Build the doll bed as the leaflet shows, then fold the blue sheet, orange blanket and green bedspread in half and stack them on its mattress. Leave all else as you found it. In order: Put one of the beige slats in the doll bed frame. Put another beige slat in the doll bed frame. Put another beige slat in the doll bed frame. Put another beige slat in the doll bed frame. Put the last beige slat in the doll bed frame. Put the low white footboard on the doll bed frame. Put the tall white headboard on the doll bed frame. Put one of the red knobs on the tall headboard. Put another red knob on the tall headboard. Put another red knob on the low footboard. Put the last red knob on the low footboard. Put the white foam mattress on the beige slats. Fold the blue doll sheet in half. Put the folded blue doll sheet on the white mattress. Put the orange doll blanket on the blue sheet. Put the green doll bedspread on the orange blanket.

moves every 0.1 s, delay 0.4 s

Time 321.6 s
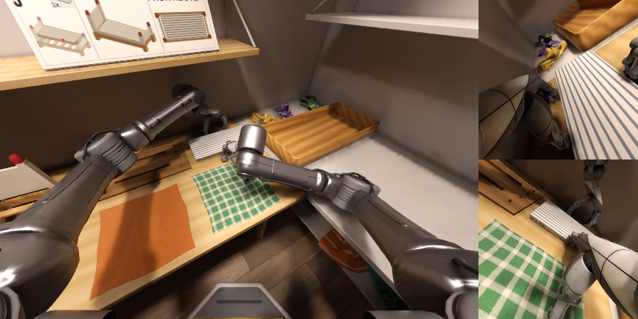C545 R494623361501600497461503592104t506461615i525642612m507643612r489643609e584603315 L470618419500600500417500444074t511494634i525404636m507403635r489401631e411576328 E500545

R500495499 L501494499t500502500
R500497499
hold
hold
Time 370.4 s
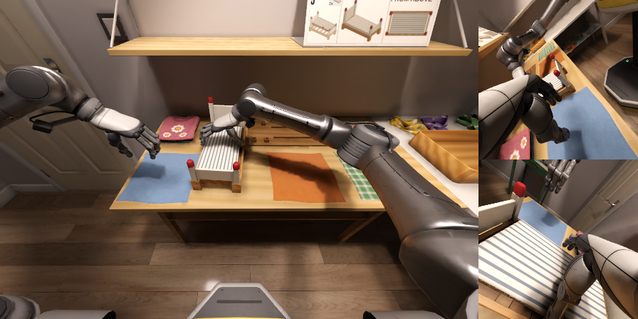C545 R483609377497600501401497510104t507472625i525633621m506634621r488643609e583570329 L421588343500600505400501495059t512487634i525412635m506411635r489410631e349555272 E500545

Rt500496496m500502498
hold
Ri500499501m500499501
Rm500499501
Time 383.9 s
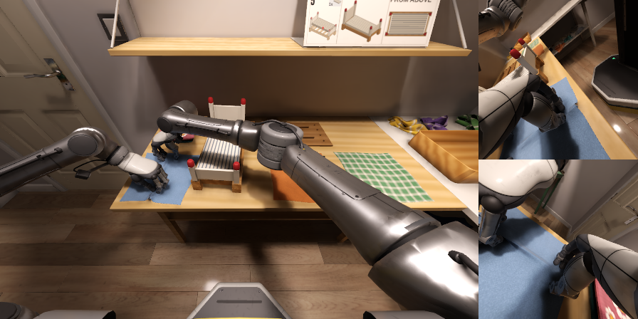C545 R424622374499600504400499503035t514525634i524576635m507577635r489577631e525567328 L424622334500600500400500502005t517458633i524438634m506436635r489441632e349570267 E500545

R501503499t500499501i500500501
hold
R502502499i500502501
Ri500502500
hold
Ri500503500
R501502499t500498500
Ri500503500
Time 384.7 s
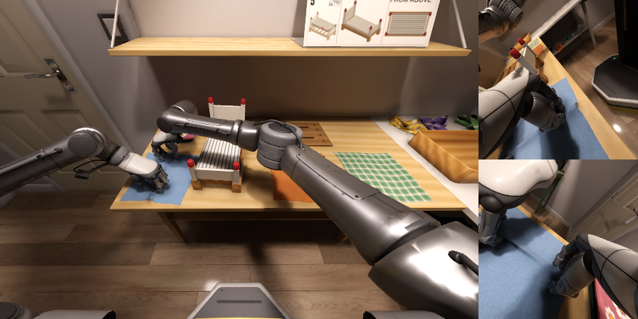C545 R425622374500600504400500503033t515526634i525574635m507577635r489577631e525567328 L424622334500600500400500502005t517458633i524438634m506436635r489441632e349570267 E500545

hold
hold
Rt500497500
hold
R501502499i500503501
hold
hold
Rt500499501
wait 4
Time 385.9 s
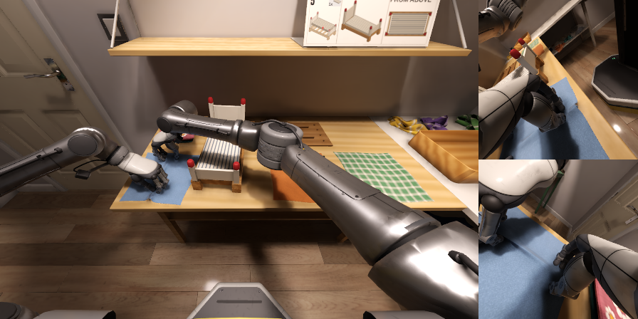C545 R425622374500600504400500503036t514524634i525576635m507577635r489577631e525567328 L424622334500600500400500502005t517458633i524438634m506436635r489441632e349570267 E500545

hold
hold
R501502499t500500499
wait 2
Ri501503500
Rt500501500
hold
R501501499t500498501i501506501m500503501r500503500 Lt499502500i500499500
R501500499498500500500t499494501i501509501m500505501r500506500 Lt500492497i500504498m500503499
R501498500496500501500t499493500i501510500m500505500r500505500e493496498 Lt502481492i499511496m500507498
Rt499493500i500507500e494495499 Lt503472486i498516493m500509496
Ri499500500 Lt502477489i498513495
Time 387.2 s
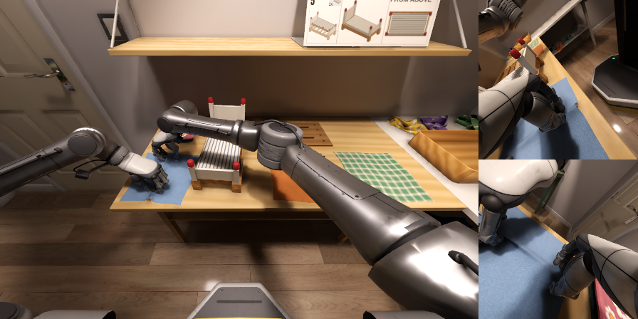C545 R425622374500600504400500503036t514525634i525577635m507577635r489577631e525567328 L424622334500600500400500502005t517458633i524438634m506436635r489441632e349570267 E500545

Rt500499500i499496500 L501500498t502479489i497514494m500504498r500501500
Rt500501500 Lt502480489
Rt500502500 Lt502479489i497516493m500504499r500502500
Ri500499500 Lt502480489
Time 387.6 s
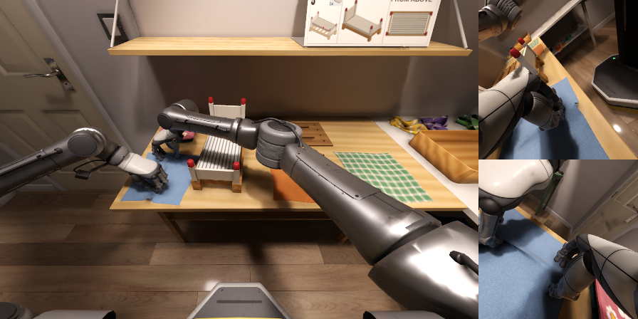C545 R425622374499600500400499503049t513518634i526586635m507582635r489582631e524565328 L424622334500600500400500502000t519450630i525442633m506443632r489441632e349570267 E500545

Lt502479489
R501500498t500501500 Lt502479489r499501500
R501501498 Lt502479489
R501501499 Lt502479489m499504499
R501502499 Lt502479489
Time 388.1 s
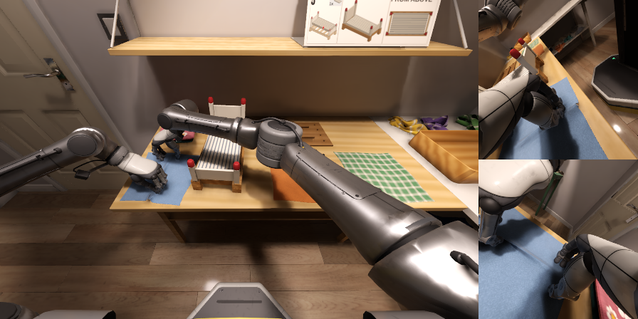C545 R425622374499600500400499503047t513519634i525582635m507582635r489582631e524565328 L424622334500600500400500502000t519448630i525441634m506444632r489443632e349570267 E500545

Lt502479489i496517493
Lt502479489r500501500
Lt502479489i497518493
Rt500502500i500499500m500499500r500499500 Lt502478488i499519492
Rt501505500i500495500m500496500r500495500 Lt502478488m500503499
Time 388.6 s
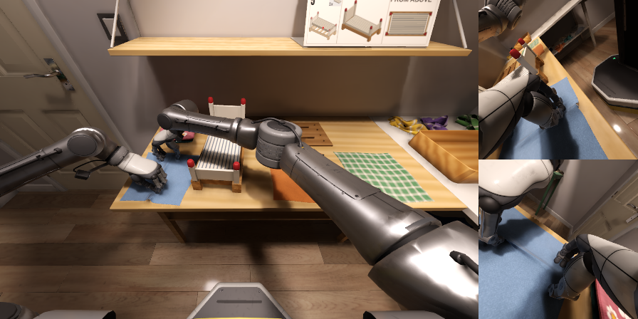C545 R425622374499600500400499503046t513520634i525582635m507582635r489582631e524565328 L424622334500600500400500502000t519448630i525440634m506446632r488443632e349570267 E500545

Rm500495500 Lt502478488r500501500
Ri500495500m500495500r500495500 Lt502478488i497519492
Rt501505500i500495500m500495500r500495500 Lt502478488
Ri500495500m500495500r500495500 Lt502478488
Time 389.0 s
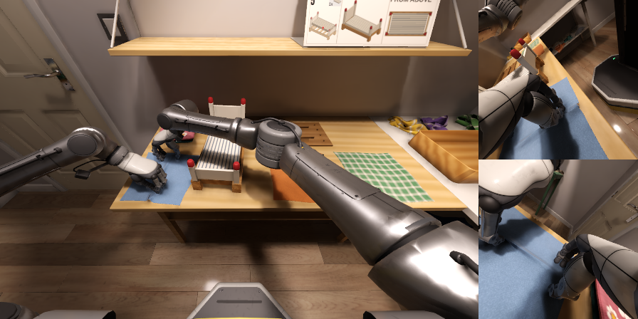C545 R425622374499600500400499503045t514520634i525581635m507581635r489581631e523565328 L424622334500600500400500502000t519448630i524440635m505446632r488444632e349570267 E500545

Rt501505500i500495500m500495500r500495500 Lt502477488m500503498
Rt501506500i500495500m500495500r500495500 Lt502477488
Ri500495500m500495500r500495500 Lt502477488i498520491
Rt501507500i500495500m500495500r500495500 Lt502477487r500501500
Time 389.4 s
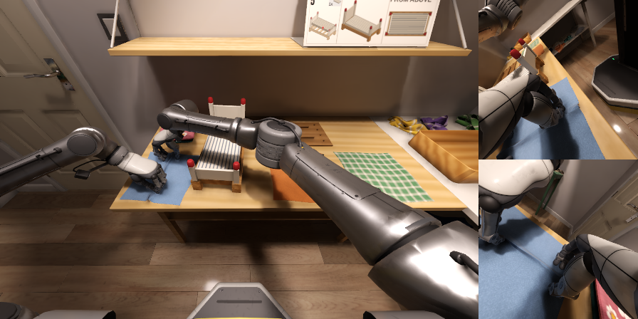C545 R425622374499600500400499503036t514522634i525574635m507574635r489574631e523565328 L424622334500600500400500502000t519448630i524440635m505447632r488445632e349570267 E500545

R500501498t501507500i500494500m500495500r500495500 Lt502477487
Rt501507500i500494500m500495500r500495500 Lt502476487
R501502499t501507500i500494500m500495500r500495500 Lt502476487
Rt501508500i500494500m500495500r500495500 Lt502476487
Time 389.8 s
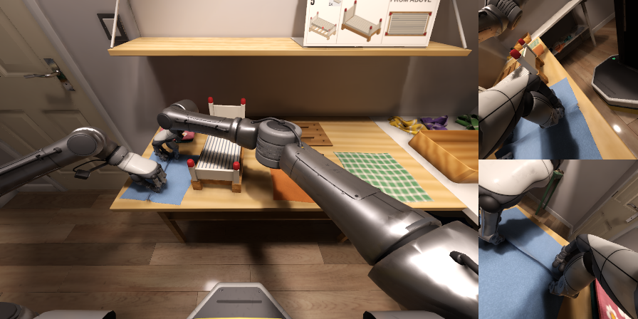C545 R425622374500600500400499503027t514525635i525568636m507568635r489568631e523565328 L424622334500600500400500502000t519449631i518440635m505448632r488445632e349570267 E500545

Rt501508499i500494500m500495500r500495500 Lt502476487
R500502498t501509499i500494500m500495500r500495500 Lt502476487
Rt501508499i500494499m500495500r500495500 Lt502476487
Rt501506500i500494499m500495500r500495500 Lt502476487
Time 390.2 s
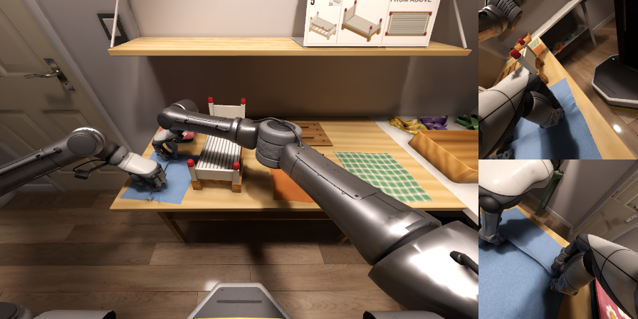C545 R425622374499600500400499503015t515531635i525561636m507562635r489562631e523565328 L424622334500600500400500502000t519449631i518440635m505448632r488446632e349570267 E500545

Rt501505500i500495499m500495500r500495500 Lt502476487
Rt501506500m500495500r500496500 Lt502476487
Rt501507500r500497500 Lt502476487
Rt501508500 Lt502476487
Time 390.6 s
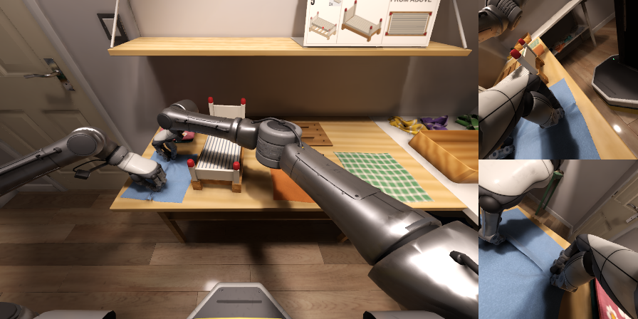C545 R425622374499600500400499503001t516538635i525554635m507556636r489556631e524565328 L424622334500600500400500502000t519449631i518440635m505448632r488446632e349570267 E500545

Rt502509499 Lt502476487
Rt501511497i499496499m500497499 Lt502476487
Rt503524490i496489495m499493496 Lt502476487
R500502499t505535483i494482491m499490494 Lt502476487
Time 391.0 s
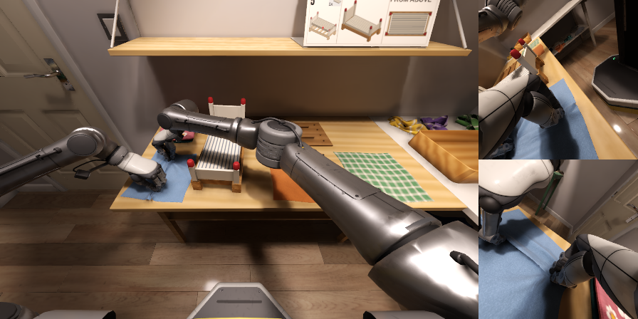C545 R425621374499600500400499503000t517541636i526552635m507552636r489552632e524565328 L424622334500600500400500502000t519449631i518440635m505448632r488446632e349570267 E500545

Rt505537480i493480490m499490494 Lt502476487
Rt504535481 Lt502476487
R501501498t504534482 Lt502476487
Rt504532483 Lt502476487
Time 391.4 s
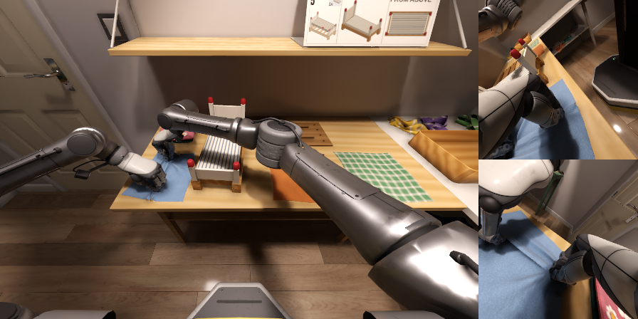C545 R425622374499600500400499503000t518547635i525554636m507549634r489551632e523565328 L424622334500600500400500502000t519449631i518440635m505448632r488446632e349570267 E500545

Rt504531483 Lt502476487
Rt504531483 Lt502476487
R501500498t504531483 Lt502476487
R501499498t504531483 L501499499t502476487
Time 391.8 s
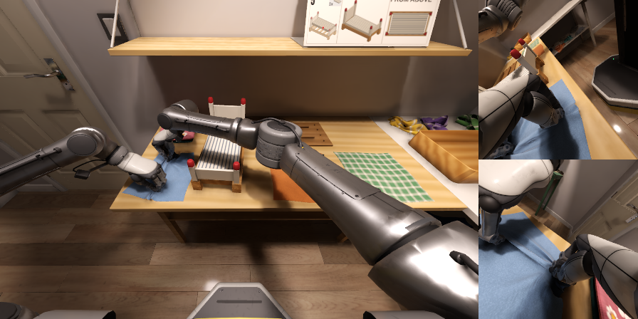C545 R425622374499600500400499503000t519550633i527554636m504545632r489550631e524566328 L424622334500600500400500502000t519449631i518440635m505448632r488446632e349570267 E500545

R501496499t504531483m501497498e497494500 L501497499t502476487
R501492499t504531483e497488501 L501492500t502476487
R502488499501500500500t504531483e497488502 L501488500t502476487
R502486499t504531483e500491500 L501486499t502476487
R501486499501500500500t504530483 L501486499t502476487
R501490499t504530483 L500490499t502477487r500499500
Rt504530483 Lt502477487
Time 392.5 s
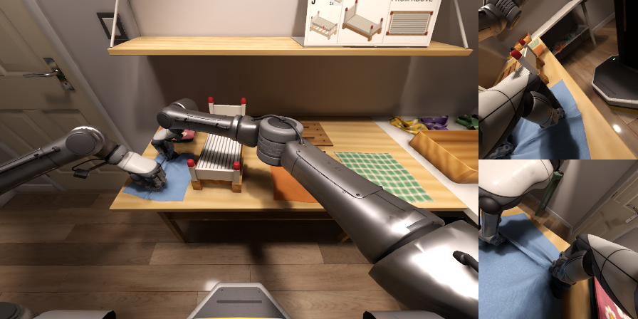C545 R425620374499600500400499503000t519551633i528555636m505543631r489551631e525561329 L424620334500600500400500502000t519448631i518439635m505448632r488446632e349569267 E500545

Rt499495501i497500499m501511504r500504500 L501499500t502477487
Li503521491
Lt503485492i504516494m501500500
Rt503515494i497489496m501501501 Lt501494496i505511496m501498501
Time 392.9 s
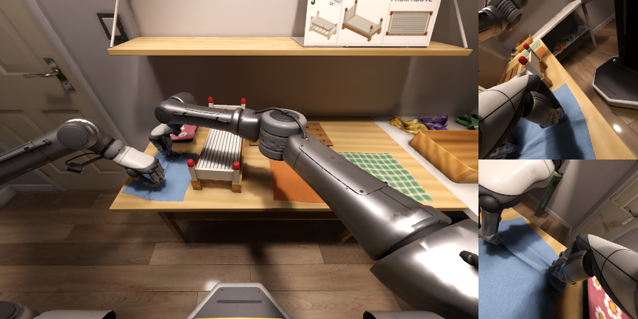C545 R425615374499600501400499503000t519551633i528555636m505543631r489551631e525559329 L424615334500600500400500502000t519448631i518439635m505448632r488446632e349567267 E500545

Lt500502500i504506499m501496503
Rt501505498i499493498m500503502 Lt498508502i501501500m500495503
Rt499497500i499497499m500505502 Lm500496502
Rt499496500i499498499 Lt498511502i500499501m500498501
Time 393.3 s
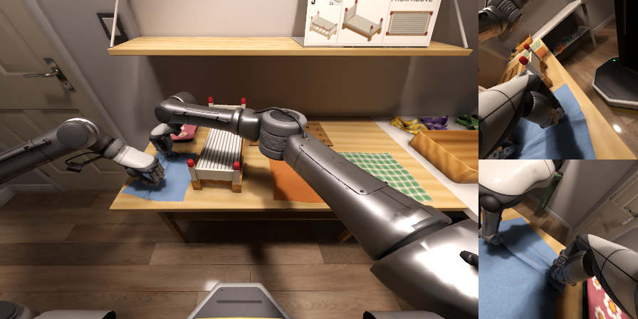C545 R425615374499600501400499503000t518548634i526557636m506549633r489555631e525559329 L424615334500600500400500502000t519448631i522439636m506447632r488445632e349567267 E500545

Rt500498500i499497499m500505502 Lt499504502i500503501m500503501
Rt500500499
Lt500502501i500497499m500496500r500493500
L501499499500501500500i500496499
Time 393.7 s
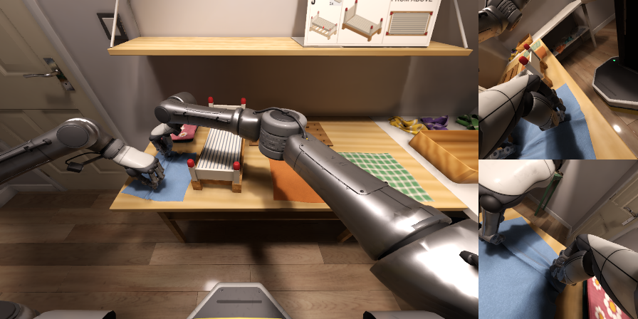C545 R425615374499600501400499503000t518549633i526557636m506550633r489555631e525559329 L424615334500600500400500502000t518455632i525441636m506442635r488445632e349567267 E500545

Lt500501500i500497499m500496500r500496500
L500500500500501500500t500502500i500496500m500496500r500496500
Rm500504502
L500499499500502500500t499505500i500495500m500494500r500494500
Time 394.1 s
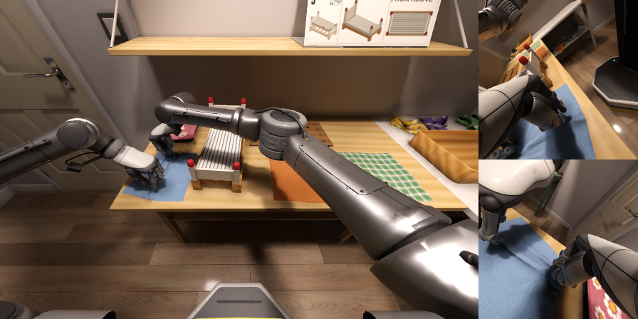C545 R425615374499600501400499503000t518548632i527557636m506550633r489555631e525559329 L424615334500600500400500503002t517460634i525441636m506442635r488442632e349567267 E500545

L500499499t500501500i500499500m500498500r500498500
L501500500500501501500t499504500i500496500m500496500r500496500
L501500500500501501500t500501500i500498500m500499500r500498500
L500500500500502500500t499505500i500495500m500495500r500495500
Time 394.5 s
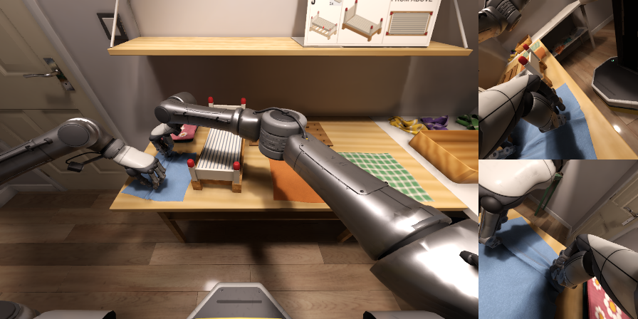C545 R425615374499600501400499503000t518548632i526557636m506551633r489555631e525559329 L424616334500600500400500504009t516462634i525436636m506437635r488437632e349567268 E500545

Lt500501500i500499500m500499500r501498500
L500499499500501500500t499504500i500496500m500496500r501496500
L501499499501502500500t500501500i500499500m500499500r500499500
L501500499t499505500i500495500m500495500r500496500
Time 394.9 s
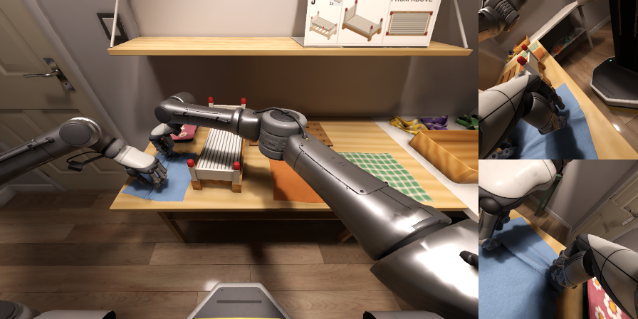C545 R425615374499600501400499503000t518547632i526557636m506552634r489555631e525559329 L423616335500600500400500507016t516466634i525433636m506433635r488433632e350568269 E500545

L500500499500501501500t500501500i500499500m500499500r500499500
L500500500t499504500i500496500m500496500r500496500
L501500500500502500500t500501500i500499500m500499500r500499500
Lt499504500i500496500m500495500r500495500
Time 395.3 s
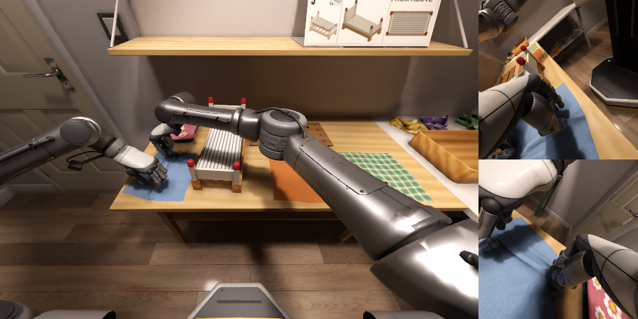C545 R425615374499600501400499503000t518547632i526557636m506553634r489555631e525559329 L423616335500600500400500509023t515469634i525430636m506430635r489429632e350568269 E500545

L500499499500501500500t500501500i500499500m500499500r500499500
L500499499500501500500t499504500i500496500m500496500r500496500
L500500500500502500500t500501500i500499500m500499500r500499500
Rm501500500 Lt499505500i500496500m500496500r500496500
